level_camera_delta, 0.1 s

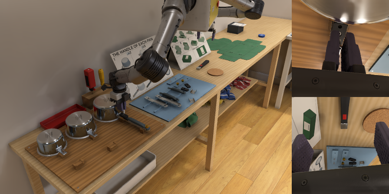R 399 683 1953, -6 99 -12, 91 0 -42, 94. L -161 784 1226, 0 100 0, 66 0 75, 8. Base. Camera 865, -2 51 86, 100 4 0

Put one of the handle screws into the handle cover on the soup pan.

R500500500 L499502500500500500493 B500500500
